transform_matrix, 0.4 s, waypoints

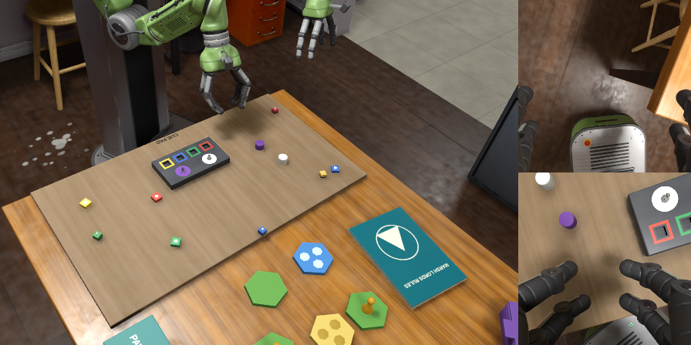R 443 -259 95, 30 -17 -94, -63 -78 -7, 38, tips 18 -32 147, 18 22 147, -18 22 147, -18 -22 147. L 519 111 99, 19 -16 -97, -6 -99 15, 126, tips 18 74 147, 18 -74 147, -18 -74 147, -18 74 147. Camera 929 -1076 832, -29 64 -71, 87 49 7
right matrix: 0.717 -0.628 0.304 0.443 -0.609 -0.776 -0.165 -0.259 0.339 -0.067 -0.938 0.095; gripper: 0.038; thumb: 0.018 -0.032 0.147; index: 0.018 0.022 0.147; middle: -0.018 0.022 0.147; ring: -0.018 -0.022 0.147
left matrix: 0.980 -0.063 0.189 0.519 -0.032 -0.986 -0.164 0.111 0.196 0.155 -0.968 0.099; gripper: 0.126; thumb: 0.018 0.074 0.147; index: 0.018 -0.074 0.147; middle: -0.018 -0.074 0.147; ring: -0.018 0.074 0.147

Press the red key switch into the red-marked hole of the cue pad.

right matrix: 0.741 -0.590 0.321 0.464 -0.565 -0.806 -0.177 -0.226 0.363 -0.050 -0.931 0.092; gripper: 0.017; thumb: 0.018 -0.023 0.146; index: 0.018 0.012 0.145; middle: -0.018 0.012 0.145; ring: -0.018 -0.012 0.145
left matrix: 0.980 -0.063 0.188 0.519 -0.032 -0.986 -0.164 0.111 0.196 0.155 -0.968 0.099
